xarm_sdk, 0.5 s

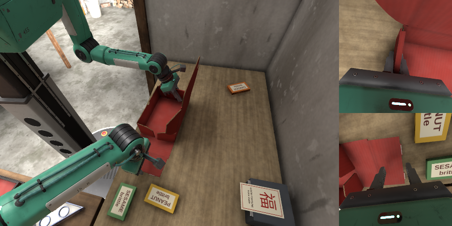R 402 -250 39, 4 10 -99, -24 -96 -11, 50. L 525 104 24, 48 -12 -87, -25 -97 0, 10. Base. Camera 534 -484 633, -7 62 -78, 100 7 -3
right.set_servo_cartesian([401.9, -250.0, 39.1, -173.7, -0.9, -14.3])
right.set_gripper_position(386)
left.set_servo_cartesian([524.9, 104.1, 24.1, -179.7, -29.9, -14.6])
left.set_gripper_position(75)
base.move(0.0, 0.0, 0.0)

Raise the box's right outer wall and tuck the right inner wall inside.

right.set_servo_cartesian([401.3, -251.3, 8.4, -173.7, -0.9, -14.4])
left.set_servo_cartesian([524.1, 104.9, 16.1, -179.7, -30.8, -14.5])
left.set_gripper_position(74)
